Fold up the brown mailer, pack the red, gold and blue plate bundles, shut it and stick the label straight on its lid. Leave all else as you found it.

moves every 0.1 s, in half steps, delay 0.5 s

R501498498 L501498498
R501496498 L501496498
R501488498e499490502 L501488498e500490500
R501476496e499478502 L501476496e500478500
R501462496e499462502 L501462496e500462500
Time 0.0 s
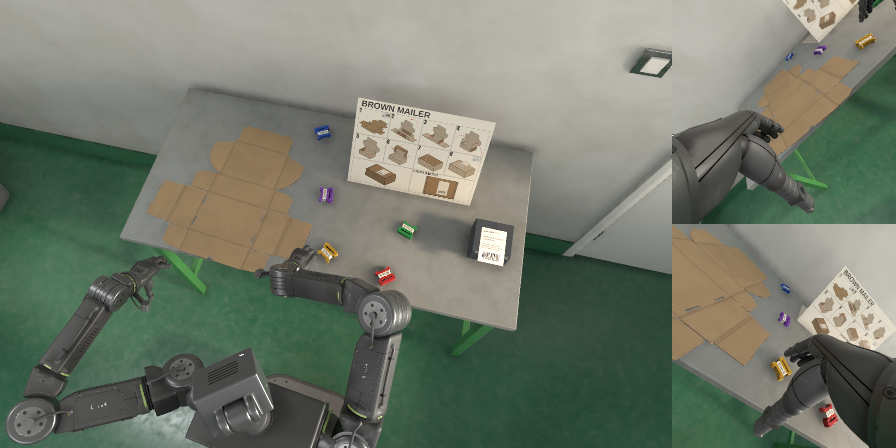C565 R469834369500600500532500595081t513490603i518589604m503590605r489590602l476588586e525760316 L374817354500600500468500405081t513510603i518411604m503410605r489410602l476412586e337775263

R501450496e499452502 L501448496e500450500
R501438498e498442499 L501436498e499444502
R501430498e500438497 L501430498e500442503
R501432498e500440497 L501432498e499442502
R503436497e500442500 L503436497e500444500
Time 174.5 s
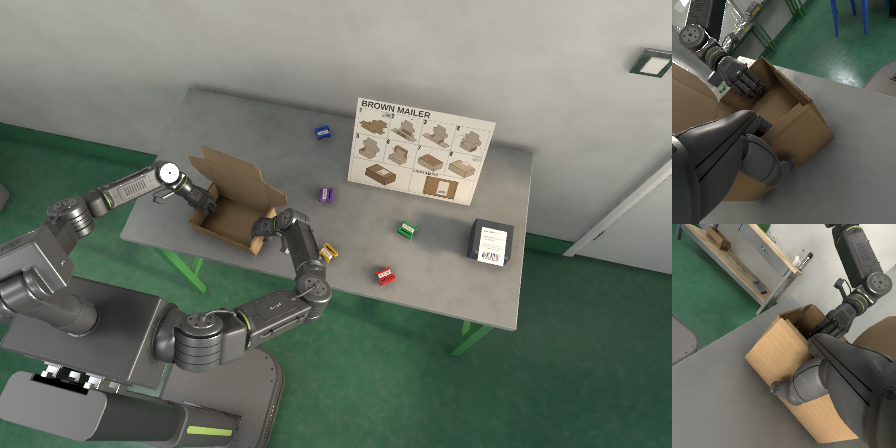C565 R435861402485599503403485520004t514531604i518549606m503547605r489545601l477545591e480792334 L386858426496600501409496542003t513471602i519455604m503454603r490452600l477455591e321787388

Rt495518492i498486494
Rt494516493i498488495m500495497 L491514498498500499500t502477490i497515494m501505498l500501500
Rt494515494m500495498 L490512500496500492500t502479491i497514494m501504498
Ri499487495 L490512500493500486500i498513494r500500501
Rt495516493 L492510501491500480500t502481492
L492510501489500478500
Rt494515494 L490508500489498478500t502482493r500501500
L491506498491498482500
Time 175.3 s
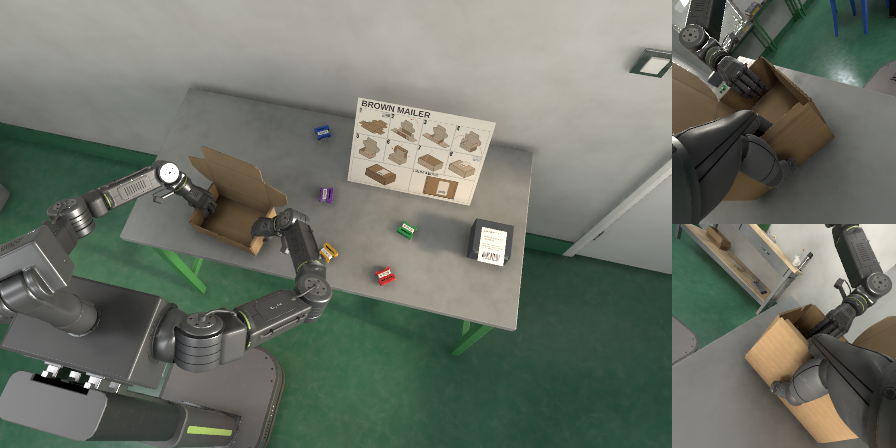C565 R435861402485599503403485520004t514532604i518549606m504547605r489545601l477545591e480792333 L386858426497600501409497542004t514470602i518454605m503454604r490452600l477454592e321788388

hold
hold
Rt495514494i499488495 L494508498t501483493r500502499l501504499
Rt495513494m500496498
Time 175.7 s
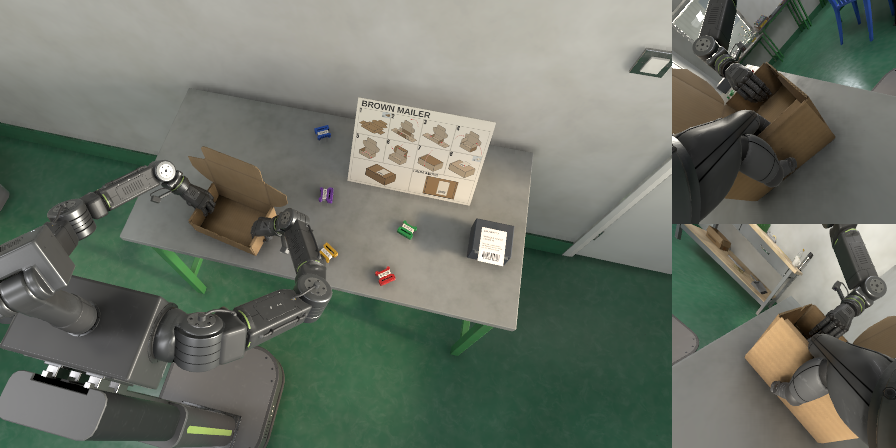C565 R435861402485599503403485520004t514531604i518549606m504547605r489545601l477545591e480791333 L386858426506600497410506542004t514470602i519454605m503453604r490452601l477453592e321789387

hold
Rt495514494i499487495m500495498 Lr500501500
Rt496518492i498486494m500494497 L494510498
Rt496521491i498484493 L494516498
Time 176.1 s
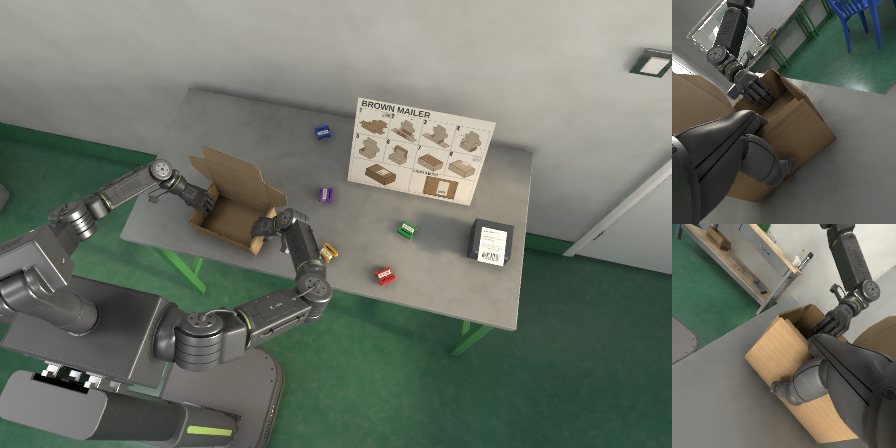C565 R435861402485599503403485520004t514531604i518549606m504547605r489545601l477545591e480791333 L386858426513599494410514542004t514469602i519454605m503453604r490452601l477452592e321790386

L494522498
L494526498
Rt496519491 L494528498i497513494m500504498r500502499l499504499
Rt496518492 L494528498
Rt496516493i499485494 L494526498
Ri499486494m501495497 L494524498
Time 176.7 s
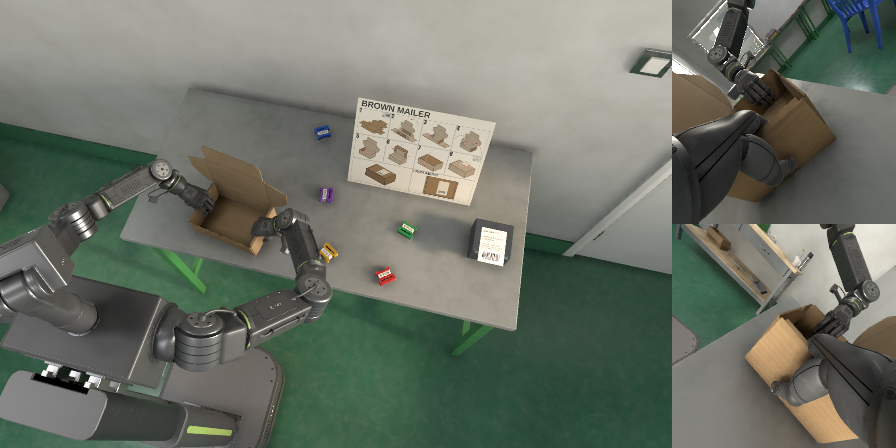C565 R435861402485599503403485520003t514532603i517549606m503547605r489545601l477545591e480791333 L386858426513599494410515541004t514469602i519454605m503453604r490452602l478452593e322790386

Rt495515494 L494526498
L494526498
Rt496516493i501485494 L493526499
Rt497518492 L493528499
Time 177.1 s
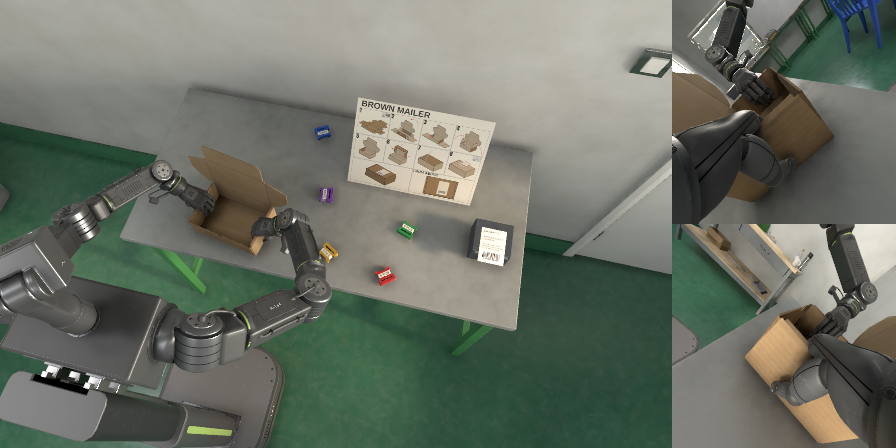C565 R435861402485599503403485520004t514532603i517549606m503547605r489545601l477545591e480792334 L386860426513599494410515542004t513469602i515454605m503453604r489452601l476453593e323791386

L493528499497498500500
Rt497519491m500494497
hold
Rt497519492
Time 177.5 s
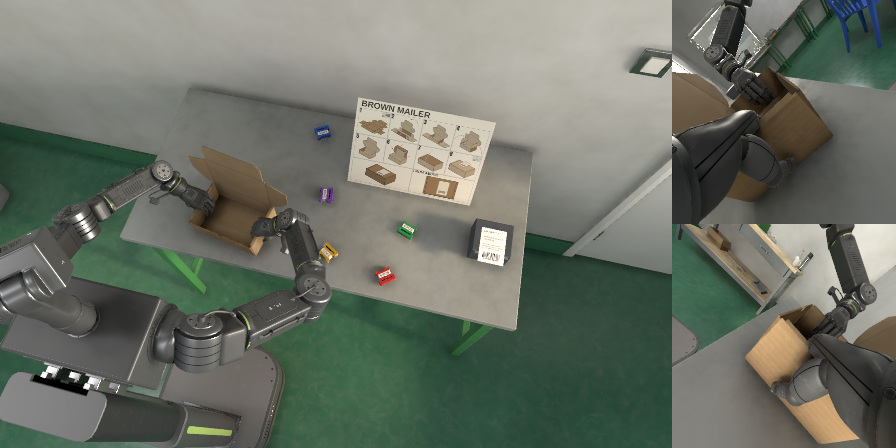C565 R435861402485599503403485520004t513531604i517549605m504547605r489545601l477545591e480792334 L386860426513599494410514542004t513470602i515454604m503453603r489452601l476453593e324791385

hold
L494524498
hold
Rt497517493i498486494m500495498
